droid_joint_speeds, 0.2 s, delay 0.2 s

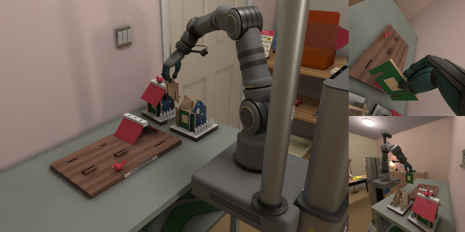R joints 23 18 -3 90 40 71 -116, 494 -94 259, 19 -9 -98, 31 95 -3, 1, tips 13 34 105, 18 48 105, 4 47 104. Torso joints 574. Base. Camera -310 777 688, 60 -66 -45, -75 -66 -3

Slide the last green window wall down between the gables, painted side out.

[0.36, 0.74, -0.01, -1.03, -0.17, 0.72, -0.62, 1.00, 0.000, 0.000, 0.000, 0.000, 0.000, 0.000, 0.000, 0.000, 0.000, 0.000, 0.000, 0.000, 0.00]
